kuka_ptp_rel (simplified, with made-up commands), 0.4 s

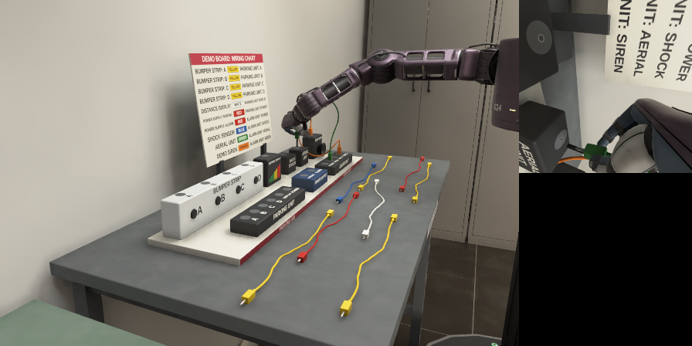R joints 94 35 -131 56 52 -77 51, 587 -460 130, -41 -69 -60, 86 -51 0, 3, tips 13 27 104, 13 49 105, 5 38 53, -9 36 47, -19 35 43. Torso joints 675. Base. Camera 813 1062 396, -6 -96 -26, -100 6 -1

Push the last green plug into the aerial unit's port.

GRIP(0.0)
SET_middle({middle_x 0.1, middle_y -0.8, middle_z 2.1})
SET_ring({ring_x 0.1, ring_y -0.7, ring_z 2.6})
SET_little({little_x 0.7, little_y -0.5, little_z 1.6})
